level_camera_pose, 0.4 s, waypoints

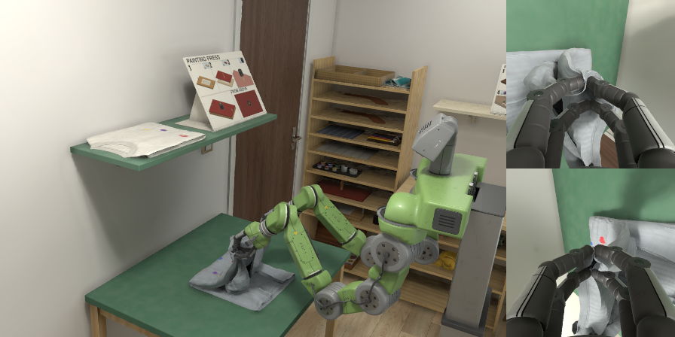R 95 854 1759, -62 70 35, 61 71 -35, 0, tips 18 -4 147, 18 12 146, -18 8 147, -18 -7 147. L -12 853 1571, -62 70 36, -61 -71 35, 0, tips 18 1 147, 18 -15 146, -18 -5 147, -18 4 147. Base. Camera 1854, 2 33 94, 100 -5 0
R524714690438570535561571465000t500500500i500500500m500500500r500500500 L497713643438570536439429535000t500500500i500500500m500500500r500500500 B500500500

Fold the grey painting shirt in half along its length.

R534721682437568536559573466001t500532478i500455469m500454465r500544465 L507721635436568537441427534000t500469478i500544471m500542466r500457465
